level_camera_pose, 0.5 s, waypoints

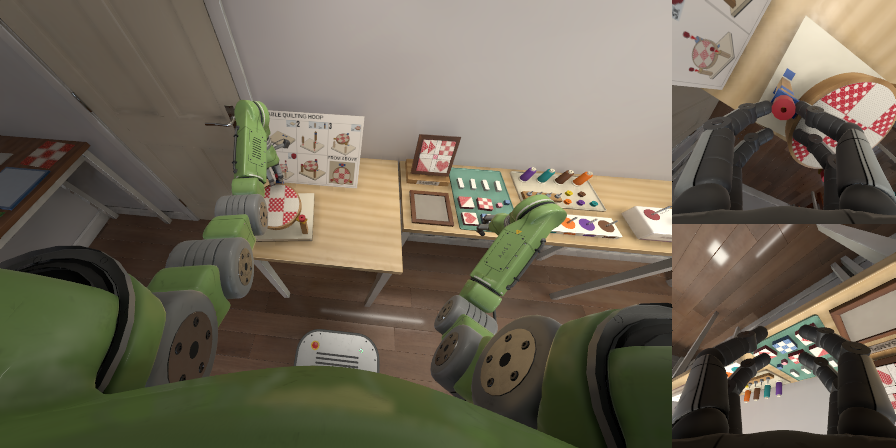R 533 670 360, 25 92 30, -77 0 64, 34, tips 18 -25 146, 18 25 146, -18 25 147, -18 -25 146. L -236 640 583, 0 100 1, 51 1 -86, 24, tips 19 19 147, 18 -21 147, -18 -20 147, -18 19 147. Base. Camera 1663, 0 86 51, 100 0 0
R633668340525592530423500564034t500500500i500500500m500500500r500500500 L441660396500600501551501414024t500500500i500500500m500500500r500500500 B500500500

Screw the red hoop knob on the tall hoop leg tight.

Ri500501500m500499500r500501500 L440660398500600500504500400004t499473487i500536481m500535482r500466483
